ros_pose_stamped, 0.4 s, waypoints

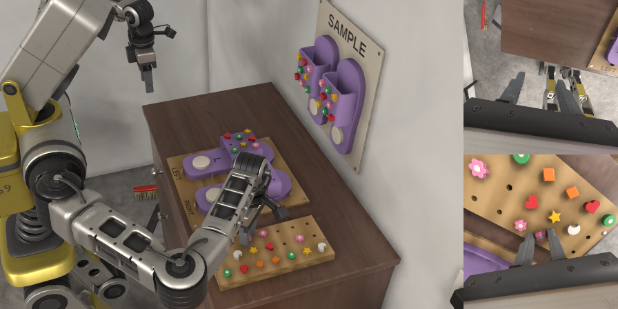R 422 -273 14, 0 0 -100, -74 -67 0, 25. L 333 252 140, 0 0 -100, -6 -100 0, 56. Base. Camera 100 -985 920, 28 71 -65, 93 -37 0
right_pose: {position: {x: 0.4219, y: -0.2727, z: 0.0136}, orientation: {x: 0.913, y: -0.408, z: -0.002, w: 0.001}}
right_gripper: {position: 0.0248}
left_pose: {position: {x: 0.3327, y: 0.2520, z: 0.1402}, orientation: {x: 1.000, y: -0.029, z: -0.001, w: 0.001}}
left_gripper: {position: 0.0558}
base: {forward: 0.0000, left: 0.0000, turn_left: 0.000}

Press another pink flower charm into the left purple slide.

right_gripper: {position: 0.0000}
left_pose: {position: {x: 0.3327, y: 0.2521, z: 0.1401}, orientation: {x: 1.000, y: -0.029, z: -0.001, w: 0.001}}
